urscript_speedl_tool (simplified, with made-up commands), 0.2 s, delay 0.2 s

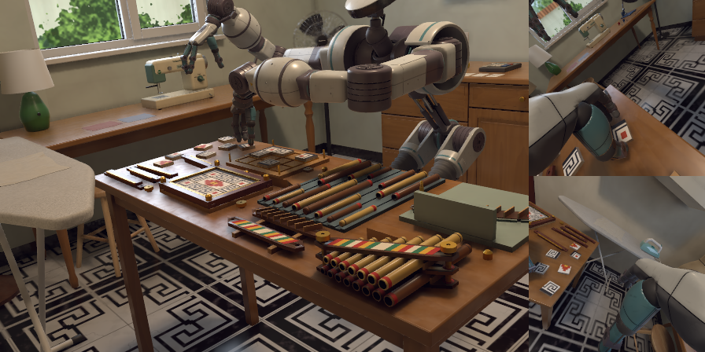R -258 203 2101, 0 100 0, -83 0 -56, 119, tips 21 -14 152, 30 130 154, 6 130 155. L -106 429 1770, -1 100 -1, 38 0 -93, 57, tips 21 -19 153, 29 -96 155, 6 -97 154. Base. Camera 1265, -3 31 95, 99 10 0

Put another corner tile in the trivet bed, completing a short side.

right: speedl(in_tool([0.000, 0.000, 0.000, 0.00, 0.00, 0.00]), a=5)
right: rq_move(0)
right: set_thumb([0.000, 0.000, 0.000])
right: set_index([0.000, 0.000, 0.000])
right: set_middle([0.000, 0.000, 0.000])
left: speedl(in_tool([-0.001, -0.002, 0.023, 0.00, 0.00, 0.00]), a=5)
left: rq_move(134)
left: set_thumb([0.000, 0.000, 0.000])
left: set_index([0.000, 0.000, 0.000])
left: set_middle([0.000, 0.000, 0.000])
set_base([0.000, 0.000, 0.00])
